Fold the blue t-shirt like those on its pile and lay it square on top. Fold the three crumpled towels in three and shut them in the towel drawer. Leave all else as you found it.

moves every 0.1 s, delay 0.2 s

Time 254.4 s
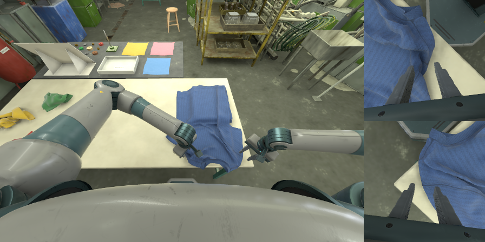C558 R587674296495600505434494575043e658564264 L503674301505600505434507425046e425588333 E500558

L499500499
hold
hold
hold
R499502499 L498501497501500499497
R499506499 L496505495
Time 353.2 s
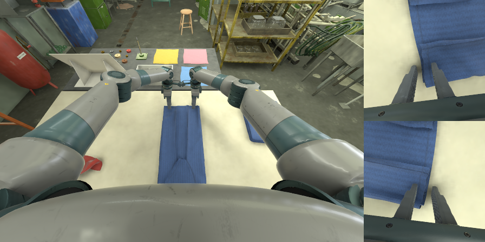C558 R520683393500599485501515599034e559588332 L475683392500599485500485401034e435581335 E500558

R500498490497500500491 L500498490497500500490e507500500
R500498491497500500500 L500498491497500500491
R500497492 L500497492
hold
R501498496499500500500
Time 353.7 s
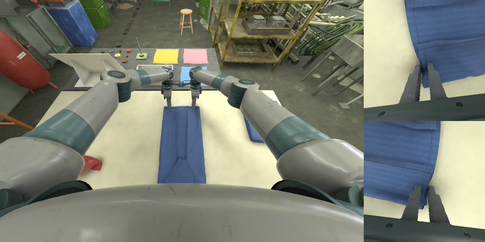C558 R520683390500598481501519598017e559588331 L475683389500598481500481402017e435580335 E500558

hold
R500498498500500500491 L500498498500500500492
L500498498500500500492
L500498498500500500497
R501499498500500500497
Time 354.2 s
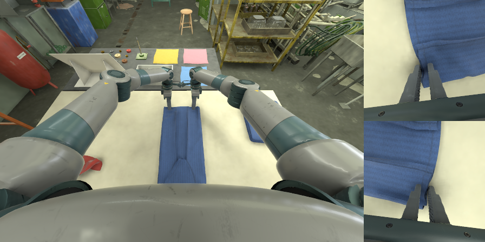C558 R520682389500598479501521598013e559588331 L475683388500598480500480402009e435580335 E500558

L500499498500500500503
R500499498500500500504
hold
R500499498500500500495 L500499498500500500495
hold
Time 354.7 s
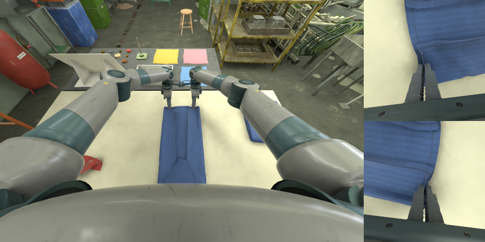C558 R520682389500598479501521598005e559588332 L475682388500598479500479402004e435580335 E500558

hold
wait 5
L499499498
hold
hold
hold
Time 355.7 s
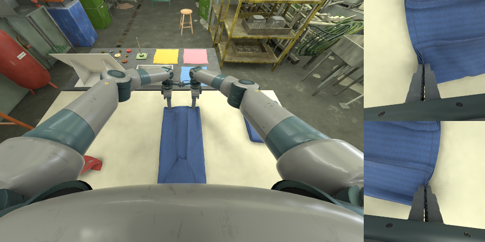C558 R520682389500598479501521598003e558588332 L475682388500598479500479402003e435580335 E500558

R501495496502500500500 L499495497502500500500
R501490495504500500500 L499490495504500500500
R501484492506500500500 L500484492506500500500
R500479490507500501500e535489501 L500479489507500500500
R500476487508500501500 L500476487508500500500
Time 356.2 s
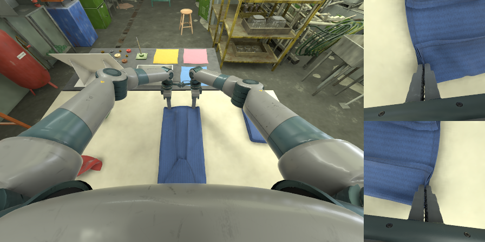C558 R520681388500598482501518598003e562588331 L475681387500598482500482402003e432578335 E500558

R500474485509500501500 L500474485509500500500
R500474483509500500500 L500474484509500499500
R500475482509500500500 L500474482509500499500e472473499
R500476481509500500500 L500475481509500499500
R500476480508500500500 L500476479508500500500
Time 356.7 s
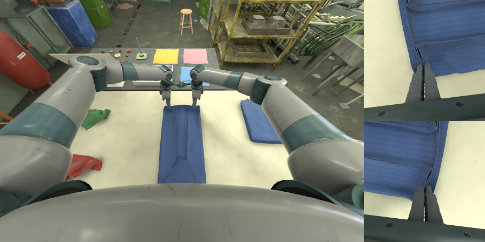C558 R520671383500600495501505600003e580583331 L475671382500600495500495400003e417567336 E500558

R500477478508500500500 L500478478508500500500
R500479477507500500500 L500479478507500500500
R500481478507500500500 L500481479507500500500
R501483481506500500500e515491497 L500484480506500500500
R500487484505500500500 L500487483505500500500
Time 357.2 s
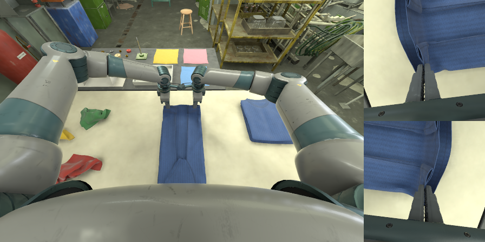C558 R520662375500600508501492600003e592578329 L475662374500600508500508400003e407557336 E500558

R500490487504500500500 L500490486504500500500
R500494491
R500497495
L500498498
hold
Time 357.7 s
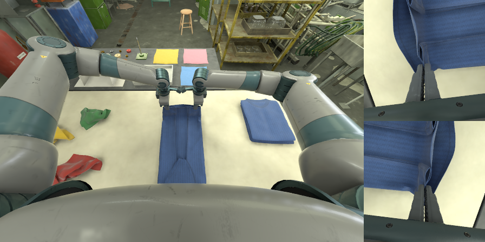C558 R520657369500599514501486599003e597575328 L475657369500599514500514401003e402552335 E500558

hold
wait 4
R500501503499500500500 L500502503499500500500
R500504507498500500500 L500504507498500500500
R500508511497500500500 L500508511497500500500
R500511515496500500500 L500511515496500500500
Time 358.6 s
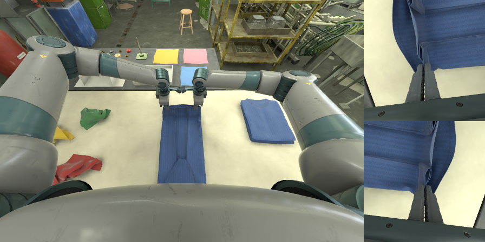C558 R520657370500599514501486599003e597575328 L475657369500599514500514401003e402552335 E500558

R500514517495500501500 L499514518495500500500
R500516519494500501500 L500517519494500500500e518516504
R500518520493500500500 L500518519493500500500e521518504
R499518520493500500500 L500519519493500500500e525520505
R500519519493500500500 L500519519493500500500
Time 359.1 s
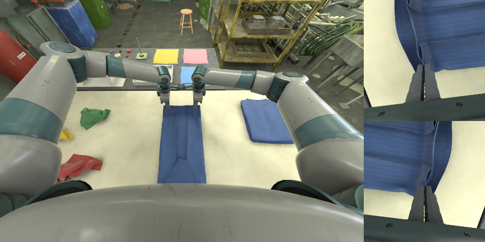C558 R520663376500600506501494600003e592578329 L475663375500600506499506400003e407557336 E500558

R500520518492500500500 L499520518492500500500
R500521516491500500500 L500521516491500500500
R500521515491500499500 L500521515491500500500
R500520512492500499500 L500521512492500500500
R500519510494500500500 L500519510493500500500
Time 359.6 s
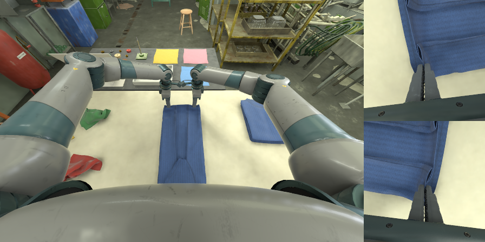C558 R520671384499600493501507600003e580582331 L475671384500600494499494400003e417566337 E500558

R500516506495500500500 L500516506495500500500
R501513504497500500513 L500512504497500500513
R500507504 L500508504
R500504505500500500530 L500504505500500500525
R500500507 L500500507
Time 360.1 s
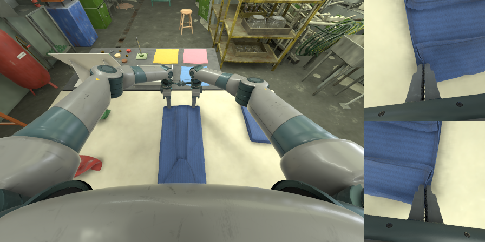C558 R520679389499599483501517599006e565586332 L475679388500599483499483401011e429576336 E500558

R500497509502500499520 L500497509502500500520
R500494510503500499500 L500494510503500500500
R501492510 L499493510
R500494507503500500500 L500493507502500500500
hold
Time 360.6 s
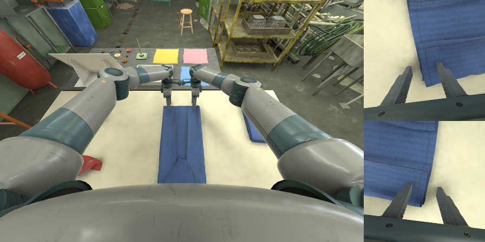C558 R520680393500599484501516599056e560586332 L475680392500599484499484401056e434578336 E500558

L500498500501500501500
hold
hold
hold
L500498498
